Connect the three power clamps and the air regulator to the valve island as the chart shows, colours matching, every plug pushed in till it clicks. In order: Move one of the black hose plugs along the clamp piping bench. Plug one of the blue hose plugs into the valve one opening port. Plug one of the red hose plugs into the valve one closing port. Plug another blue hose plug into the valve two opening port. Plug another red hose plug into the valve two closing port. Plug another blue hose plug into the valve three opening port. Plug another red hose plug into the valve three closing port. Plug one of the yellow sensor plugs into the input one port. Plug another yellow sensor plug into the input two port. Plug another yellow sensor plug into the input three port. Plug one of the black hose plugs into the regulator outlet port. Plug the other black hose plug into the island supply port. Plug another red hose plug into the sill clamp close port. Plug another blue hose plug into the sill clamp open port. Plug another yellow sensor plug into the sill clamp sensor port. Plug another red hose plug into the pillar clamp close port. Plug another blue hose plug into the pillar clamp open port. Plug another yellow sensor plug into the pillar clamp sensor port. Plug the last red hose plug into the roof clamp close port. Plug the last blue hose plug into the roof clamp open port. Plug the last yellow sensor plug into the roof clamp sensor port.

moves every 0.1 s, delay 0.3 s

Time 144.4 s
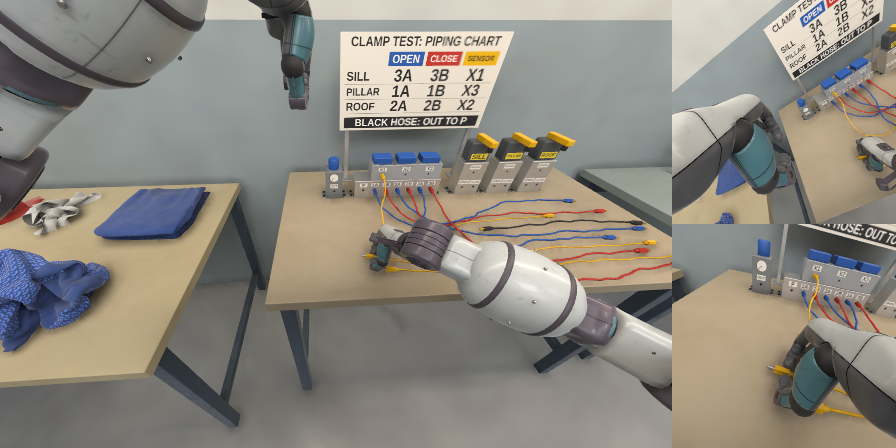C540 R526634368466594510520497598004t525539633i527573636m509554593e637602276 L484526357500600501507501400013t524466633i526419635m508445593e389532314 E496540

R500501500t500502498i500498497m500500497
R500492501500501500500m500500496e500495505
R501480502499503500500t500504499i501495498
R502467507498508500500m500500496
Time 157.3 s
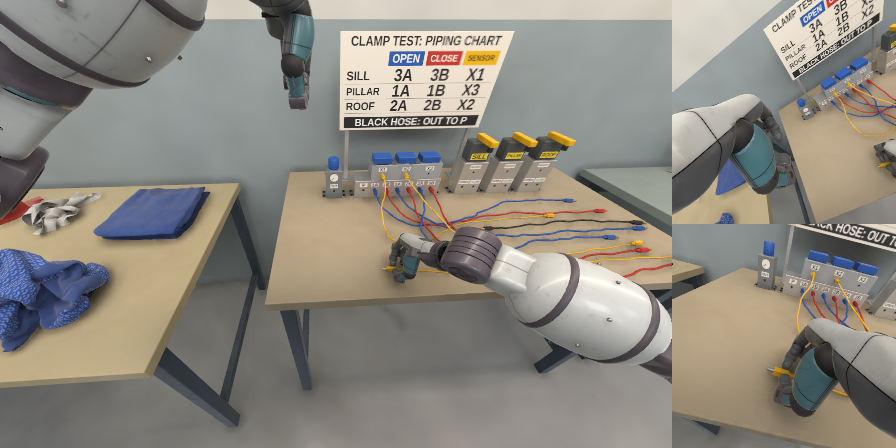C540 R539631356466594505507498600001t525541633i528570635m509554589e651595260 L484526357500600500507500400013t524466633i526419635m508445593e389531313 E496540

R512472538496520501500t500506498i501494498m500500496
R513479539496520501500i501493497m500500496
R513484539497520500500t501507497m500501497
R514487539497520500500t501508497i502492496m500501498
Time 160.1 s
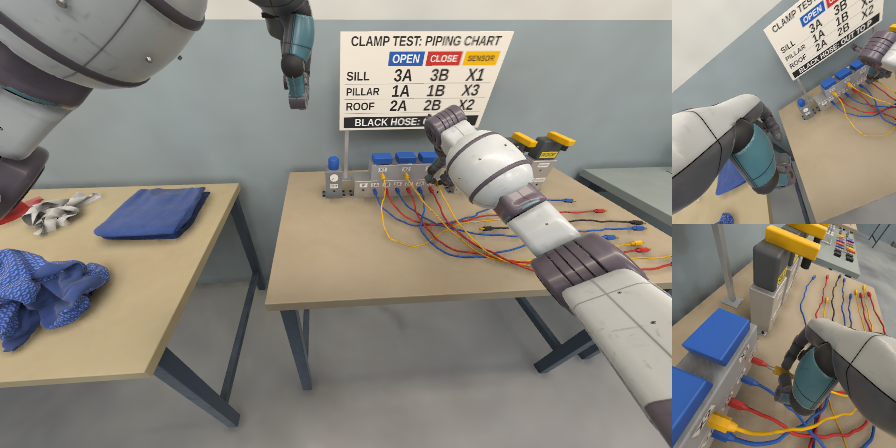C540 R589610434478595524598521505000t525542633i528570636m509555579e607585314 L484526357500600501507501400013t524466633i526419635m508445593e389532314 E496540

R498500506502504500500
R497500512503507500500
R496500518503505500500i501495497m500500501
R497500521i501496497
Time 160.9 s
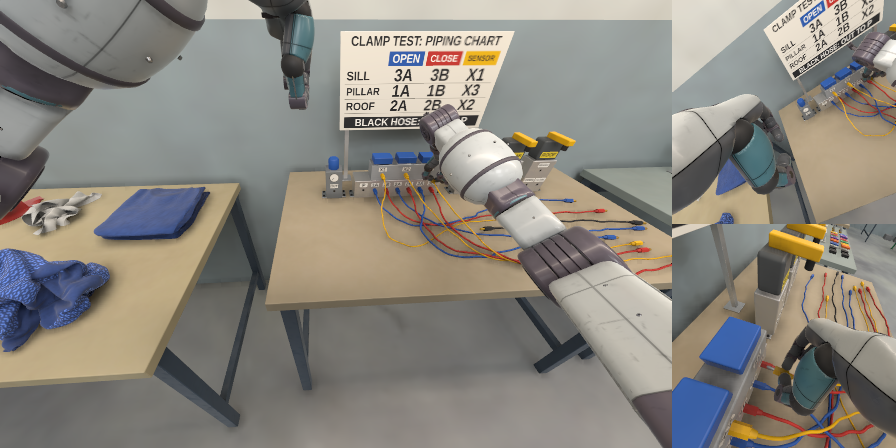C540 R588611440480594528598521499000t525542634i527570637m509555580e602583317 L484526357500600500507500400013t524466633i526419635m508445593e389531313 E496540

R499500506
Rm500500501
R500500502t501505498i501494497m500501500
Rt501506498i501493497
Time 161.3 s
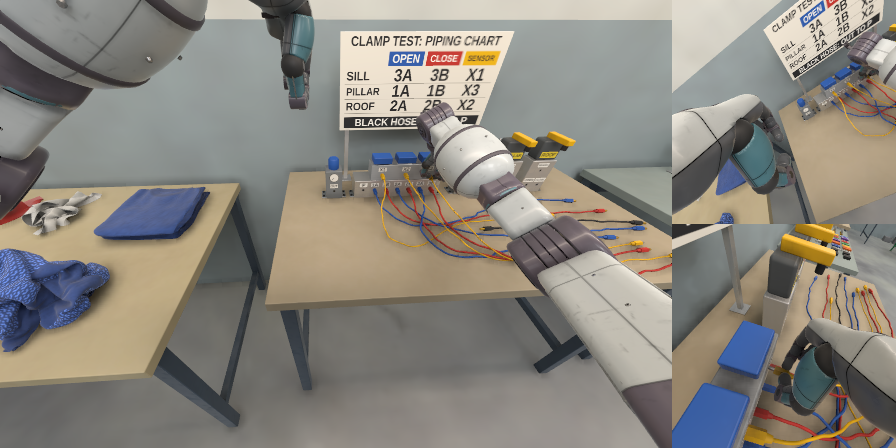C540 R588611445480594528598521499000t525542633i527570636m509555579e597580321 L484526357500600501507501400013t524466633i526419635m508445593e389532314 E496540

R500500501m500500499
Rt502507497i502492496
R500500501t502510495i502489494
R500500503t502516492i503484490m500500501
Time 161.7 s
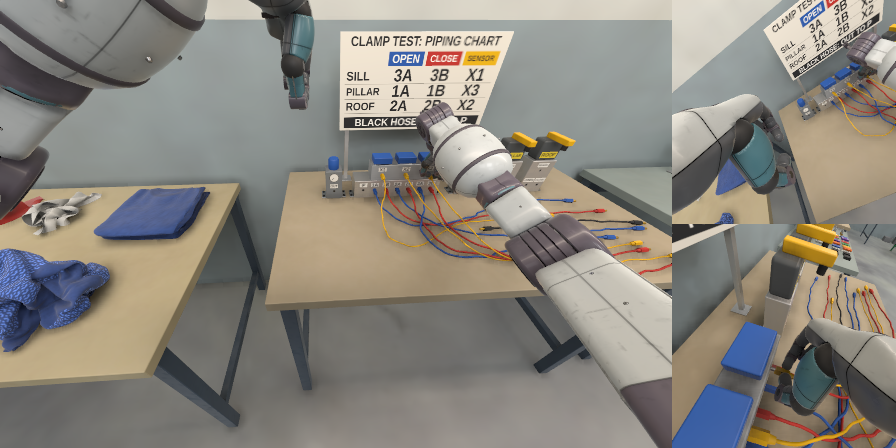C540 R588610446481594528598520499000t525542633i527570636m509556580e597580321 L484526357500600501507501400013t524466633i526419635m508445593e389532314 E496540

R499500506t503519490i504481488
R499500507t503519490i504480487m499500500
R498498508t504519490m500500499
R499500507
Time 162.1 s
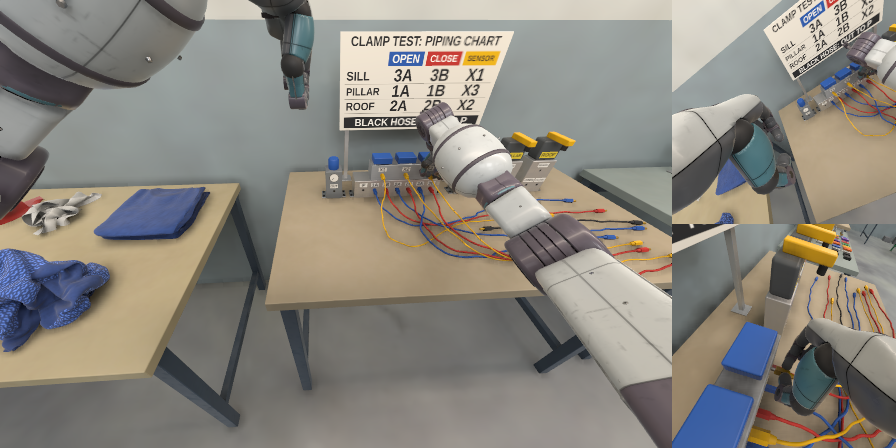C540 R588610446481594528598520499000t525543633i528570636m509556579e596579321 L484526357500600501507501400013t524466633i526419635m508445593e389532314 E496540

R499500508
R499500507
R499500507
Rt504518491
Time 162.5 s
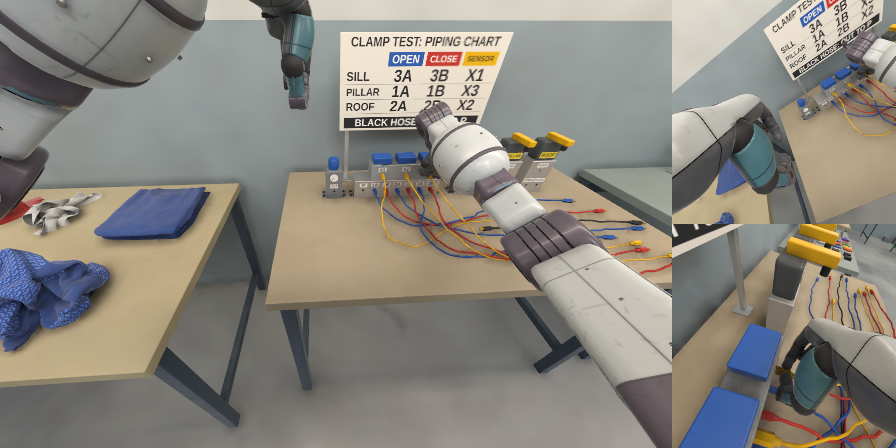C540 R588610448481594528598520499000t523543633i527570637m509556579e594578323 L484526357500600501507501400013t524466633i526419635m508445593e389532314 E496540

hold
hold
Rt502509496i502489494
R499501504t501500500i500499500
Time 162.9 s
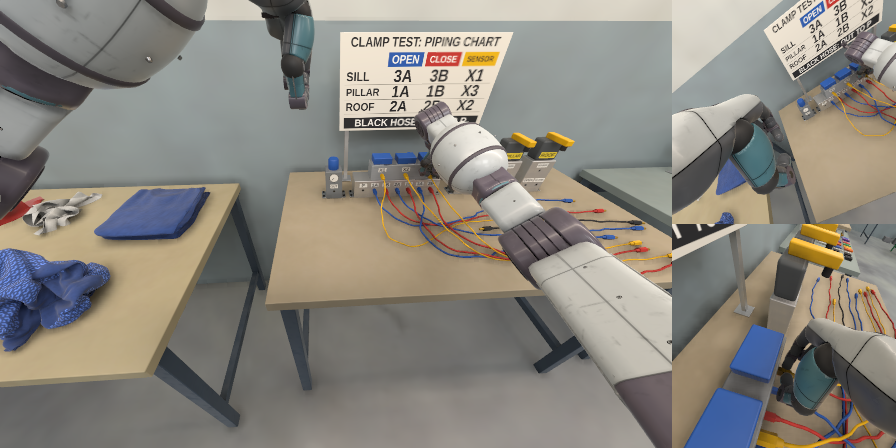C540 R587610449481594528598520499000t522544633i527570637m509556579e593578323 L484526357500600501507501400013t524466633i526419635m508445593e389532314 E496540

R499501503t501499500i500501500
R499500501
R500495497t501498500i500501500
R503487491500499500500t500498500i500501500e513498496
R510481482501495500500t500495500i499505499m500500501e529502487
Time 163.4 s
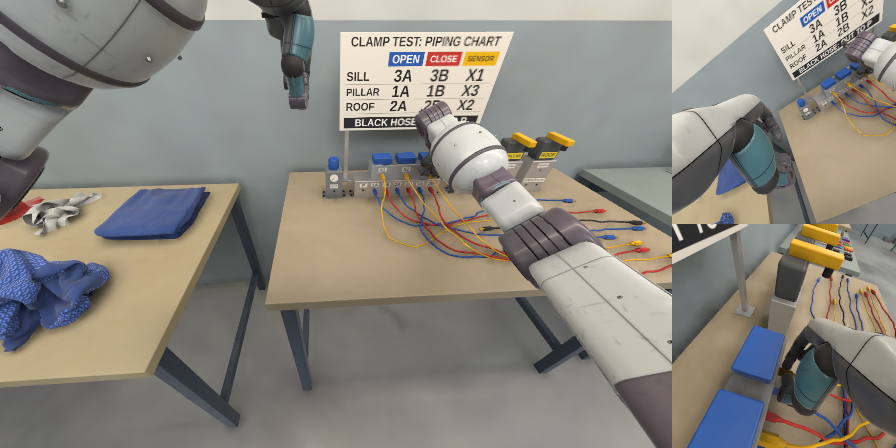C540 R588610449481594529598520499000t522543633i527571637m509556579e593577323 L484526357500600501507501400013t524466633i526419635m508445593e389532314 E496540

R517481474501491500500t501492501i499509498m500499506
R525489472501486499500t501492500m500498509
R528496474502482499500t502495500m500498509
R529502478502481499500t501499500m500500507
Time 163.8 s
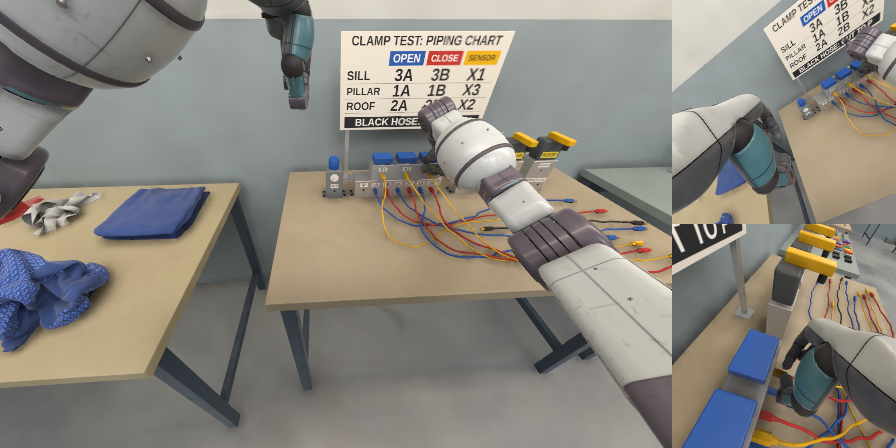C540 R589606445480594529598520502003t522541633i526574637m509556579e599577320 L484526357500600500507500400013t524466633i526419635m508445593e389531313 E496540

R527504480503480499500m500501505
R526505482503480500500
R526505483503480500500
R526506484503481499500e535500468
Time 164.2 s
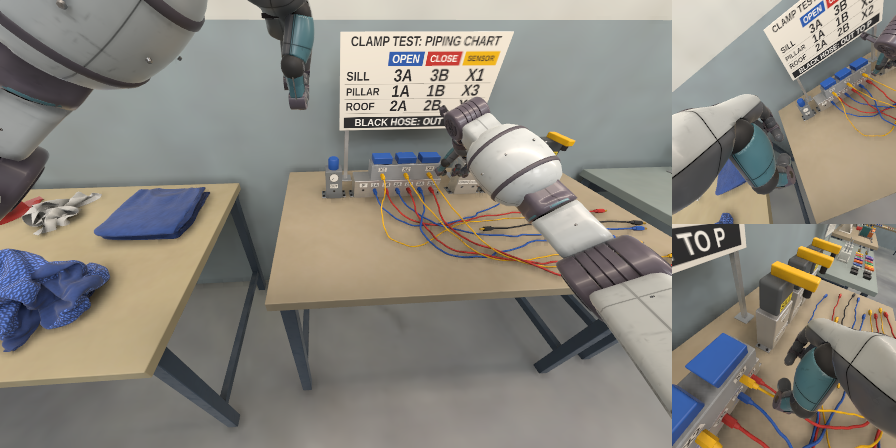C540 R599603435476593526595517524013t524534633i526582636m509553589e617583308 L484526357500600501507501400013t524466633i526419635m508445593e389532314 E496540

R525506485503481499500m500500501e533498468
R524507485503480499500e530497469
R524506486503480500500
R524506486503481500500
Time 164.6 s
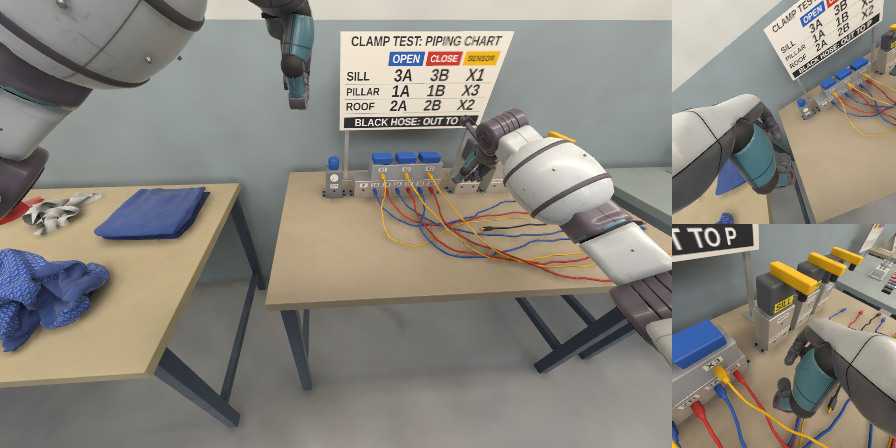C540 R609605428471593523585514550013t524534633i526582636m509555592e632584295 L484526357500600501507501400013t524466633i526419635m508445593e389532314 E496540

R524507486503481499500
R524507486503481499500
R524507486503481499500
R524507485503481499500
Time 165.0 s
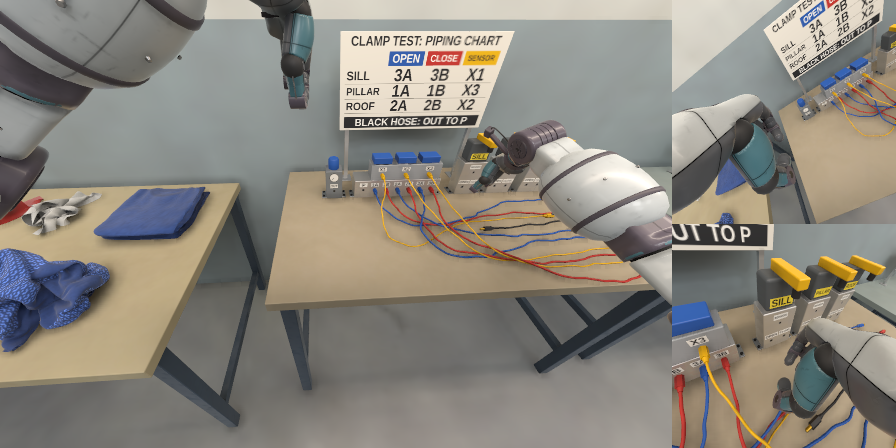C540 R619608422467593518568510572013t524534633i526582636m509554593e643583283 L484526357500600501507501400013t524466633i526419635m508445593e389531314 E496540

R524508485503480499500
R524507485503480500500
R525509484503481500500
R524511482503481499500
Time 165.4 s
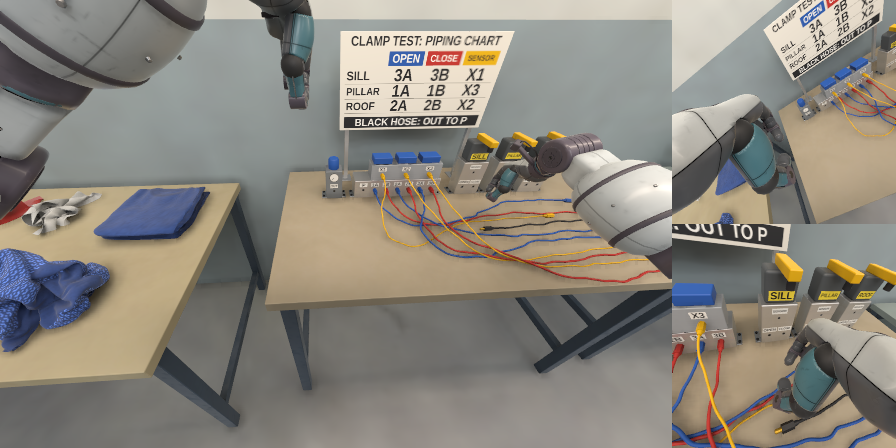C540 R628611416466593512546505588013t524534633i526582636m509554593e650581273 L484526357500600501507501400013t524466633i526419635m508445593e389531314 E496540

R522515481503481499500
R514520481503481499500
R505525482503483499500
R494523487502487500500e501505492
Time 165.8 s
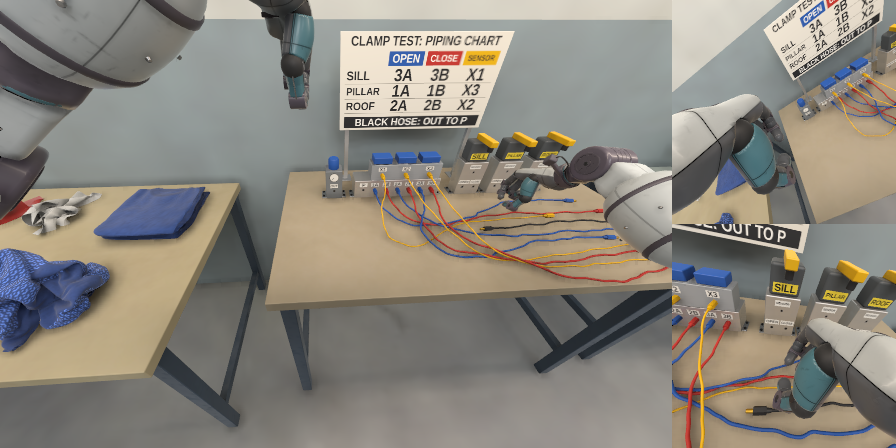C540 R638614409465593506520501598013t524534633i526582636m509554593e654580266 L484526357500600501507501400013t524466633i526419635m508445593e389531314 E496540

R488518493500493500500e500504496
R490508498500497500500
R495504499
hold
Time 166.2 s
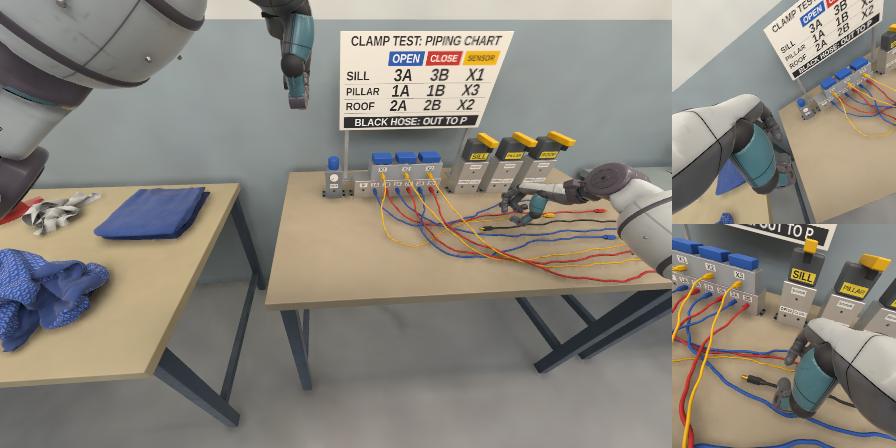C540 R640623402465594502496496600013t524534633i526582636m509554593e656582262 L484526357500600500507500400013t524466633i526419635m508445593e389532314 E496540

hold
hold
hold
R491502498
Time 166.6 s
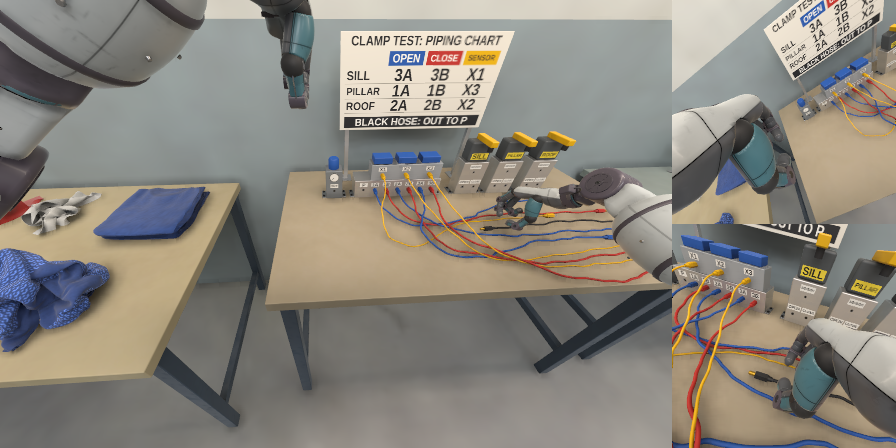C540 R638625401465594501494496600013t524534633i526582636m509554593e656583261 L484526357500600500507500400013t524466633i526419635m508445593e389531313 E496540

R483506496500499500500
R480513494
R483517495500499500500
R489518497500499500500
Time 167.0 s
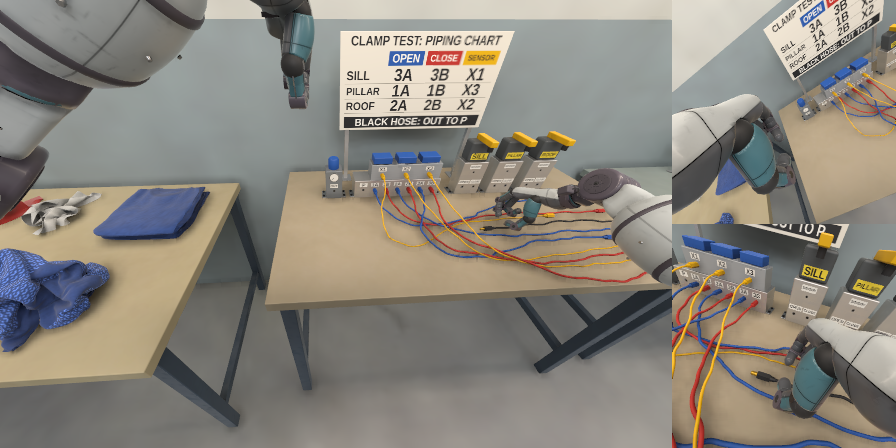C540 R635626400465594501494496600013t524534633i526582636m509554593e656583261 L484526357500600500507500400013t524466633i526419635m508445593e389531313 E496540

R495515499
R499509500
hold
Rt500501501
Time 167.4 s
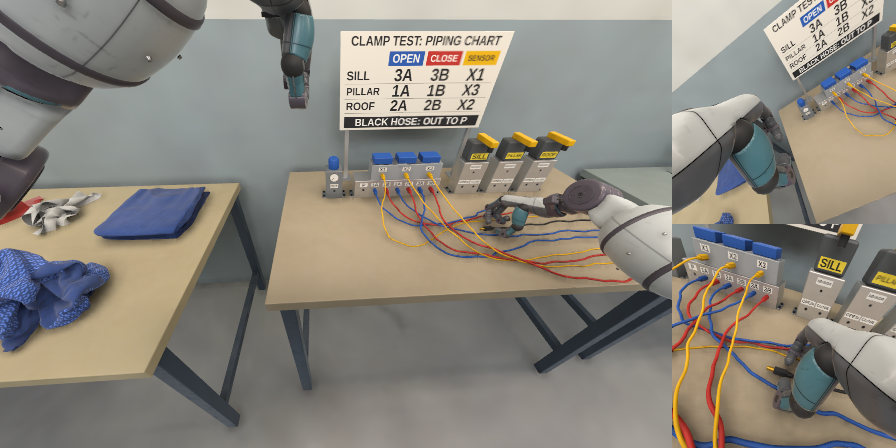C540 R629633399466594501492496600013t524534633i526582636m509554593e656585259 L484526357500600500507500400013t524466633i526419635m508445593e389531314 E496540

hold
Ri501498500
Rt500504501i501494500
R500503501500500500500
Ri500494499
Rt499502500i500494500
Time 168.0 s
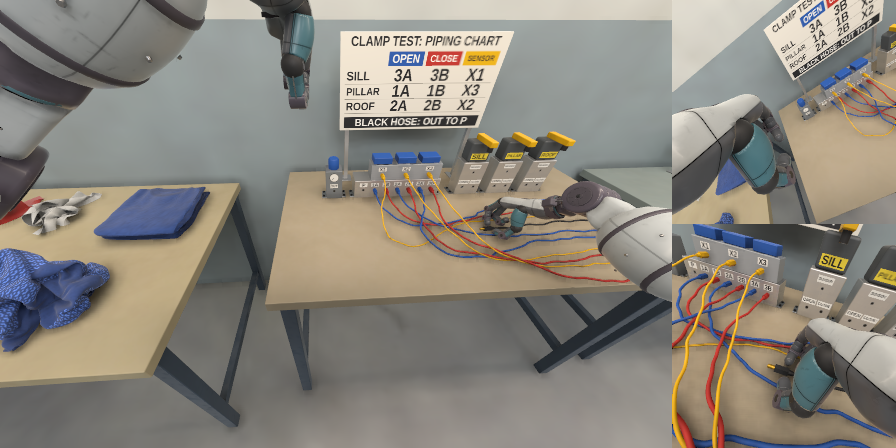C540 R630633399466594500492497600013t525535633i526582636m509554593e655586259 L484526357500600501507501400013t524466633i526419635m508445593e389531314 E496540

Rt499502500
Rt499502500i501495500
Rt499503501i501494500
Rt499504501
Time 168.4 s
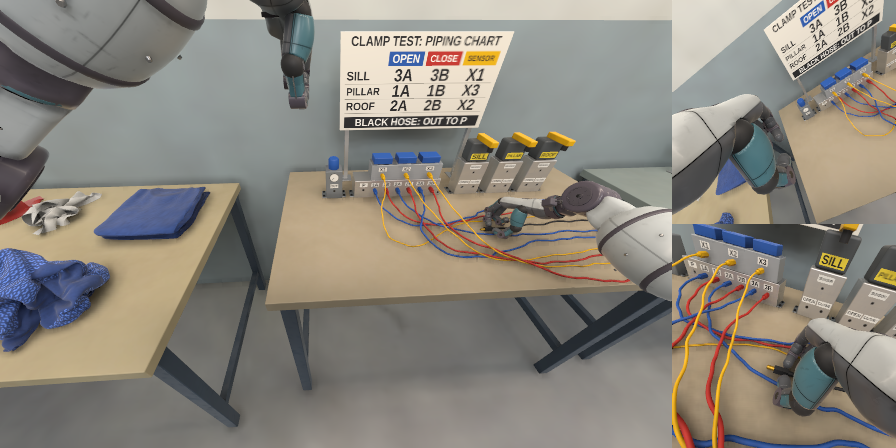C540 R630633399466594500492497600005t525538633i527574635m509554593e655586260 L484526357500600501507501400013t524466633i526419635m508445593e389531314 E496540

Rt499500500i500499499
Rt500504498i501496497m500500499
Rt500507497i501493496m500499496
Rt500509497i501491496
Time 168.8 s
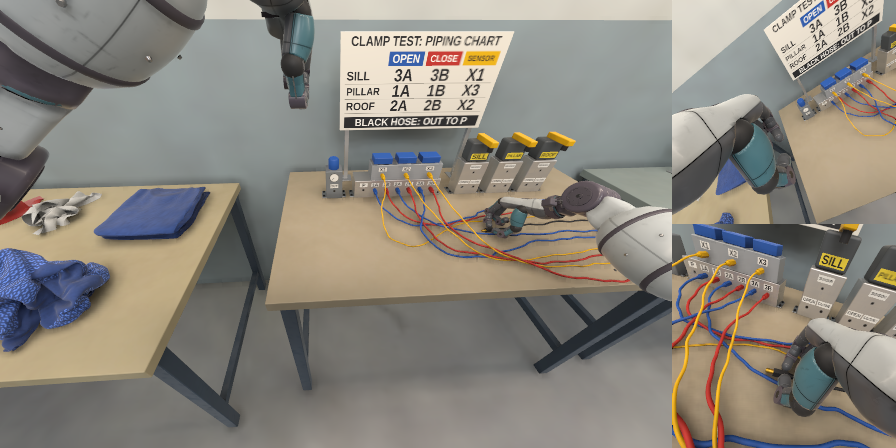C540 R630633399466594500492497600001t525540633i527569637m509554593e655586260 L484526357500600501507501400013t524466633i526419635m508445593e389531314 E496540

Rm500500496
Rm500500496
Rt500509497i502491495m500500496
Rm500500496
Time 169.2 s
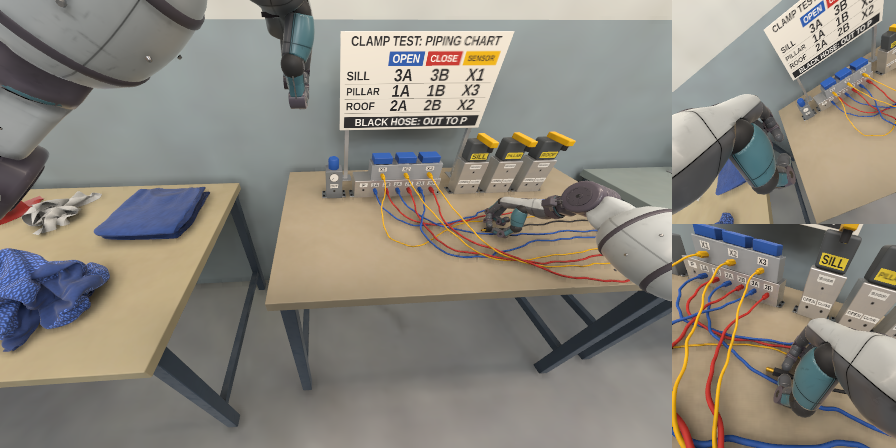C540 R630633399466594500492497600001t525540633i527569636m509554590e655586260 L484526357500600501507501400013t524466633i526419635m508445593e389531314 E496540

hold
Rm500500496
R499501500
R498493500m500500496
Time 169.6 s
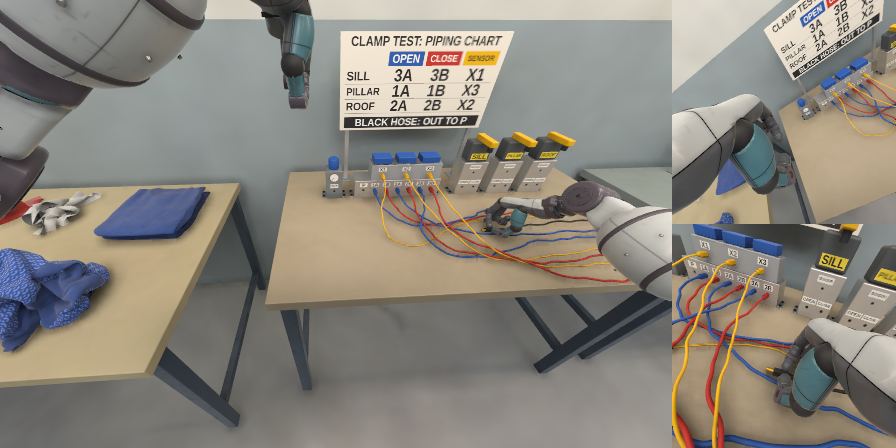C540 R630633399466594500492497600001t525540633i527569636m509554585e655586260 L484526357500600501507501400013t524466633i526419635m508445593e389531314 E496540

R496482498
R490470493t500509496m500501498
R483465487
R472467481
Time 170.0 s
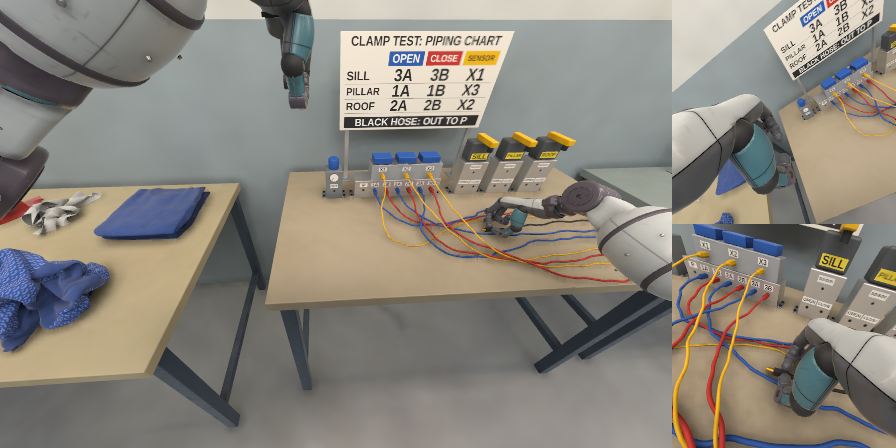C540 R629632398466594500492497600000t525540634i528569636m509554581e655586259 L484526357500600500507500400013t524466633i526419635m508445593e389531314 E496540

R465470476e513479484
R459477473e513478483
R456481472
R454486471
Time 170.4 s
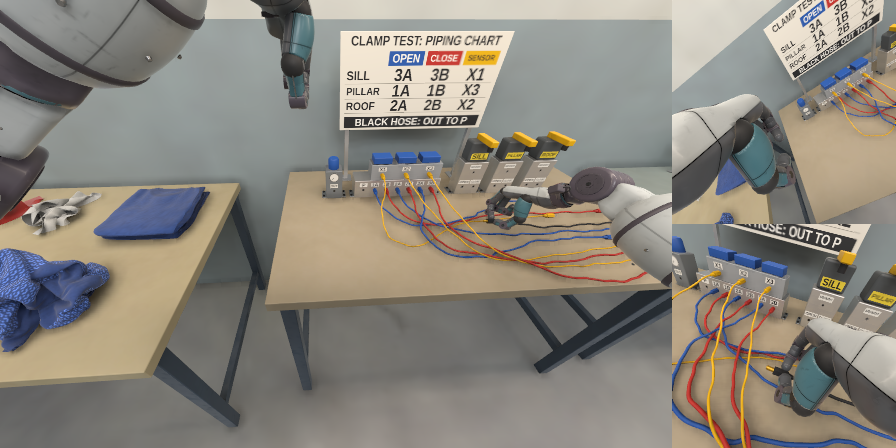C540 R622620394466594501492496600000t525541633i528568636m509555579e659580255 L484526357500600500507500400013t524466633i526419635m508445593e389531314 E496540

R453488472
R452492472
R451494473
R451495473
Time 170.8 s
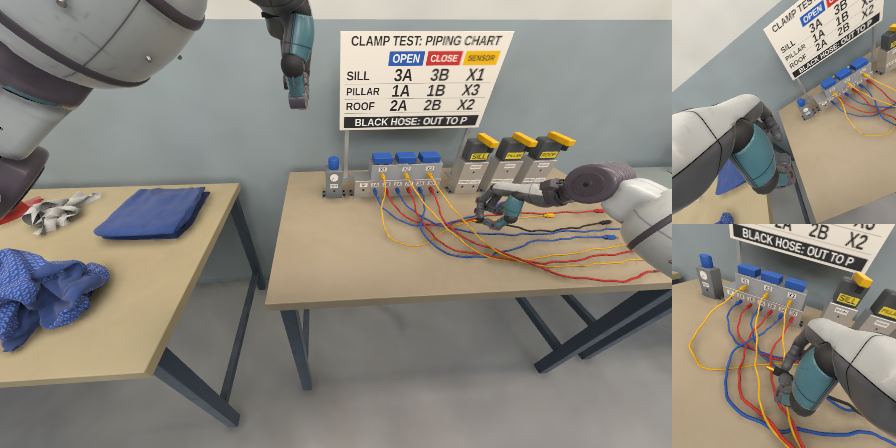C540 R605611382466594501492496600000t525541633i528568636m509555579e664572248 L484526357500600500507500400013t524466633i526419635m508445593e389531314 E496540

R451495474
R451497474
R450497475
R449498476
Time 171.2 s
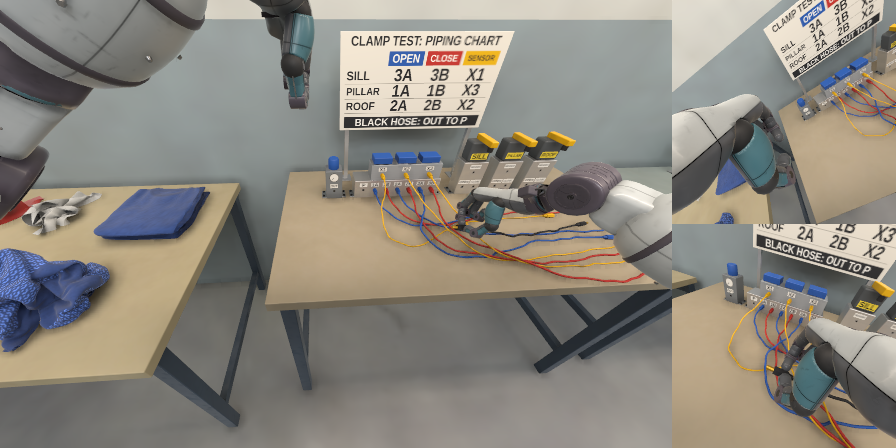C540 R584608371466594501492496600000t525541633i528568636m509555579e665570246 L484526357500600500507500400013t524466633i526419635m508445593e389531314 E496540

R449498477
R448499477e484524521
R448500478
R448500479
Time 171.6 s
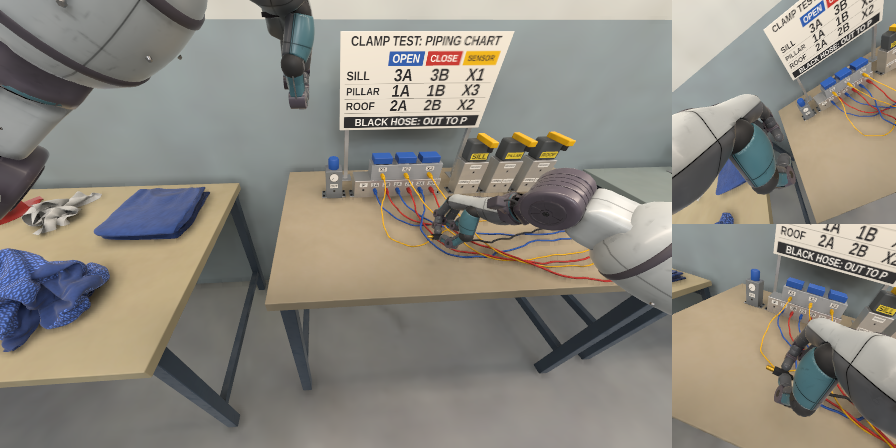C540 R564607361466594501492496600000t525541633i528568636m509555579e662576250 L484526357500600500507500400013t524466633i526419635m508445593e389531314 E496540

R447500480
R447500481
R447500482
R446501482e460528536
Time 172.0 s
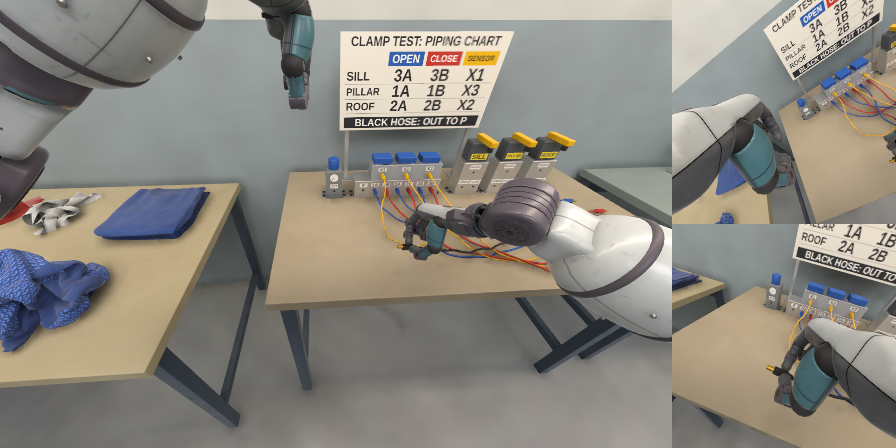C540 R542607351465594501492496600000t525541633i528568636m509555579e654588259 L484526357500600500507500400013t524466633i526419635m508445593e389532314 E496540

R446501483e457526537
R446501483499501500500e452526537
R446502484499503500500e445527537
R445502485499507500500e438526537
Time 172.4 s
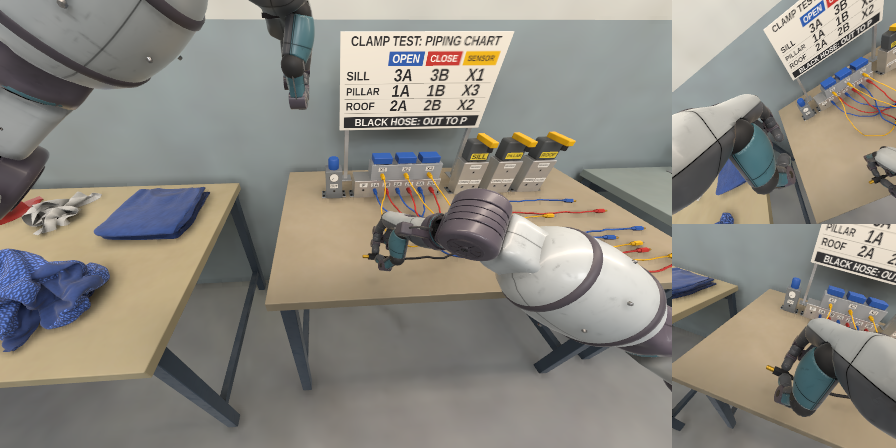C540 R520607344465594501492496600000t525541633i528568636m509555579e640601273 L484526357500600500507500400013t524466633i526419635m508445593e389531314 E496540

R445502486498510500500e432524535
R445502487498512500500e427521533
R445503488498514500500e423518529
R444504490497515500500e421516525
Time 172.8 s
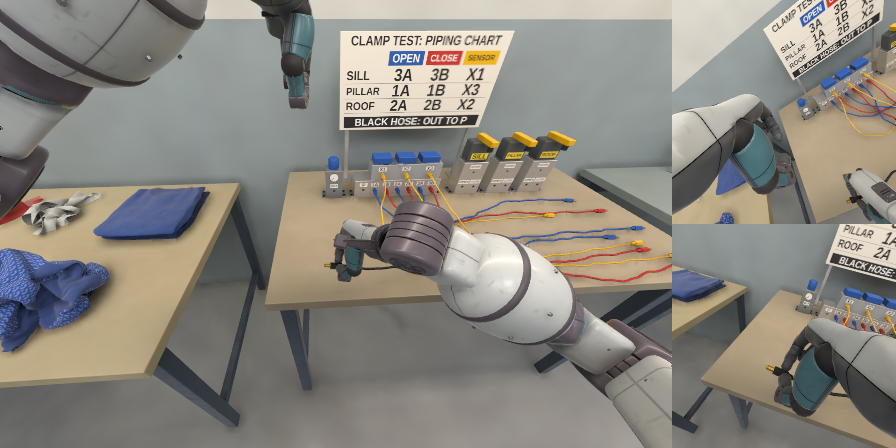C540 R498607337465594501497498600000t525541633i528568636m509555579e618612288 L484526357500600500507500400013t524466633i526419635m508445593e389531314 E496540

R445503492497515500500e425507523
R452504495498513500500e448482532
R461504498498511500500e472454544
R467503501498511500500e480440547
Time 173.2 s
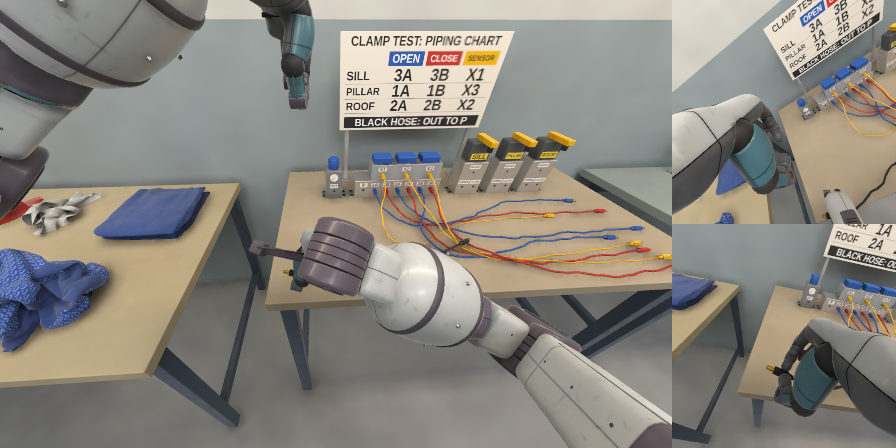C540 R475608333464593505516501599000t525541633i528568636m509555579e587620300 L484526357500600500507500400013t524466633i526419635m508445593e389531314 E496540

R467504505498511500500e474443540
R464505509498512501500e465451531
R468506514497512501500e469463522
R476505519497511501500e476471515
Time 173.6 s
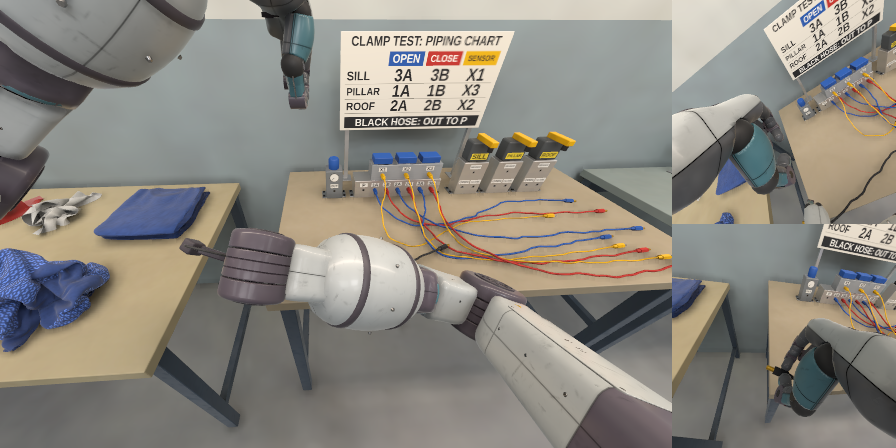C540 R458610331465593508533504594000t524541633i528568636m509555579e571606316 L484526357500600500507500400013t524466633i526419635m508445593e389531314 E496540

R490506527497511501500e489473512
R501507535498512501500e499470512
R512507542497514501500e508463513
R519507546497517501500e513457513
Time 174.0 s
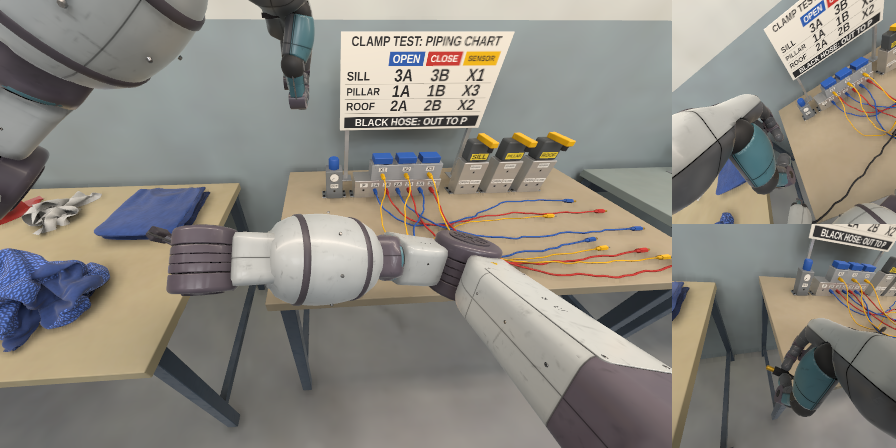C540 R445613337466593511549507587000t524541633i528568636m509555579e559590326 L484526357500600500507500400013t524466633i526419635m508445593e389531314 E496540

R526506547497518501500e516460510
R530506546497518501500e516477504
R533505544497518501500e515494500
R534506543497518501500e514502498
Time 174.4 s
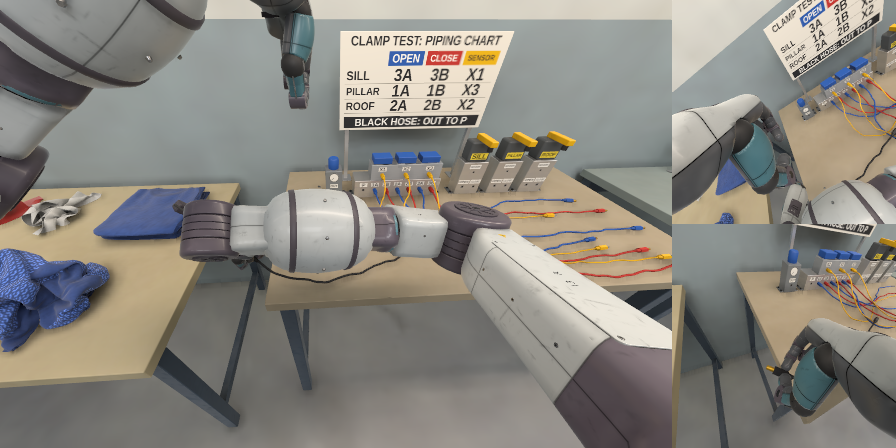C540 R448616353468593514565511575000t524541633i528568636m509555579e561575331 L484526357500600500507500400013t524466633i526419635m508445593e389531314 E496540

R535506542497518501500e512503498
R535506542497517501500e511502498
R535506541497517501500e510502498
R535505541498516501500e508501499
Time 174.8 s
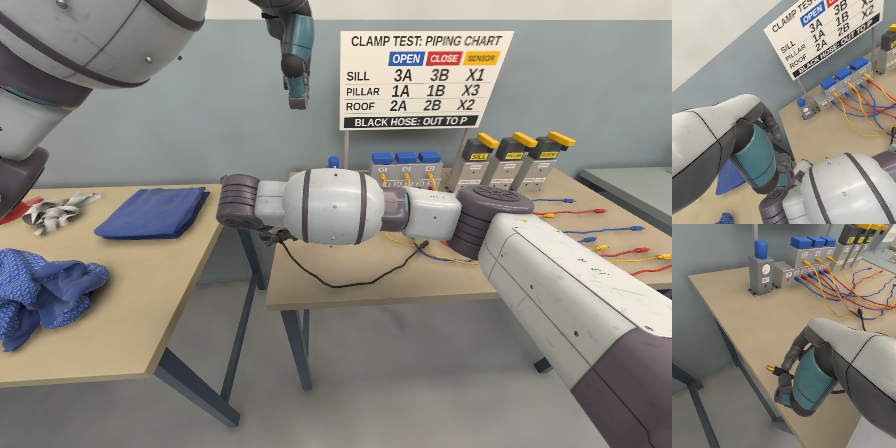C540 R461619372470594518582515555000t524541633i528568636m509555579e567570332 L484526357500600501507500400013t524466633i526419635m508445593e389532314 E496540

R536506541498515500500e506500499
R536506542498515500500e505500499
R535506542498514501500e502498500
R534507542499513501500e500498501
